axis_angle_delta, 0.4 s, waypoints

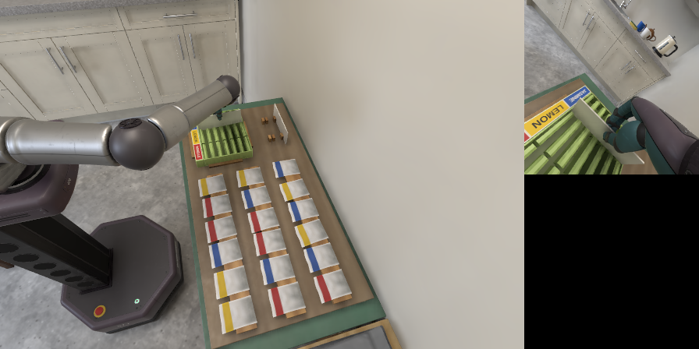R 583 247 103, 6 4 -100, -21 98 2, 0, tips 16 39 124, 23 54 125, 8 50 125, -11 43 56, -22 42 51. Base. Camera 519 -515 808, 18 54 -82, 96 -26 3

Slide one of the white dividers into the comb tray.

position: 0.1 0.1 -1.0; rotation: 0.09 0.91 0.40 2.5; gripper: 0.0; thumb: -0.2 2.2 -0.9; index: -0.2 -0.9 -0.4; middle: -0.3 -1.4 -0.8; ring: 0.0 0.0 0.0; little: 0.1 0.0 0.0
base: 0.0 0.0 0.0
